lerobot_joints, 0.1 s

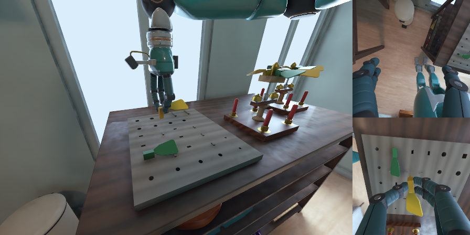R joints 85 64 -69 103 91 -87 64, 470 -207 138, 0 0 -100, 100 -9 0, 7, tips 0 -13 145, 12 11 146, -12 12 146. L joints 101 66 -53 90 -77 114 -39, 472 244 358, 0 0 -100, 0 -100 0, 126, tips 0 75 145, 12 -74 147, -12 -74 147. Torso joints 471. Base. Head -35 25. Camera 183 -53 254, 74 -52 -42, -57 -82 0
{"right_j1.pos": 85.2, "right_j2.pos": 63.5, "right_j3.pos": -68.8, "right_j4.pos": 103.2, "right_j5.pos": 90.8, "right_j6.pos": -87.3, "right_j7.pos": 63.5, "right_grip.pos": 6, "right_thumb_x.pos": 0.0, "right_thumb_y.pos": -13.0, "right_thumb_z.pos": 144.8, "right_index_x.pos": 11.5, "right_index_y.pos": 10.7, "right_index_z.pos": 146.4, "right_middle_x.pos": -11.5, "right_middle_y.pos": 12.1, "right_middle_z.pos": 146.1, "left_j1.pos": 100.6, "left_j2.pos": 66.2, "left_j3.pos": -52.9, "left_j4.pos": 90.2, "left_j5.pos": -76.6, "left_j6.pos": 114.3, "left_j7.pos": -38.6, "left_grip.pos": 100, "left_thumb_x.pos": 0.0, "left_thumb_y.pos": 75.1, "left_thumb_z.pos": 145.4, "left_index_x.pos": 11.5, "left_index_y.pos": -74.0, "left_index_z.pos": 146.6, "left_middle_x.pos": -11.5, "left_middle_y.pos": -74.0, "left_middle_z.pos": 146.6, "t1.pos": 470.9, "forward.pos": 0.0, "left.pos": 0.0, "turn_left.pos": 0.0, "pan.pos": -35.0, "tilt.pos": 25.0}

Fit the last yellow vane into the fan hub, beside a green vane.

{"right_j1.pos": 85.4, "right_j2.pos": 71.8, "right_j3.pos": -68.5, "right_j4.pos": 105.5, "right_j5.pos": 94.3, "right_j6.pos": -87.9, "right_j7.pos": 52.2, "right_grip.pos": 0, "right_thumb_x.pos": 0.0, "right_thumb_y.pos": -3.6, "right_thumb_z.pos": 140.6, "right_index_x.pos": 11.5, "right_index_y.pos": 2.0, "right_index_z.pos": 142.7, "right_middle_x.pos": -11.5, "right_middle_y.pos": 5.5, "right_middle_z.pos": 143.7, "left_j1.pos": 100.4, "left_j2.pos": 66.1, "left_j3.pos": -53.0, "left_j4.pos": 90.2, "left_j5.pos": -76.7, "left_j6.pos": 114.2, "left_j7.pos": -38.6, "left_grip.pos": 100, "left_thumb_x.pos": 0.0, "left_thumb_y.pos": 75.1, "left_thumb_z.pos": 145.4, "left_index_x.pos": 11.5, "left_index_y.pos": -74.0, "left_index_z.pos": 146.6, "left_middle_x.pos": -11.5, "left_middle_y.pos": -74.0, "left_middle_z.pos": 146.6, "t1.pos": 471.5, "forward.pos": 0.1, "left.pos": 0.1, "turn_left.pos": 0.0, "pan.pos": -34.9, "tilt.pos": 25.0}
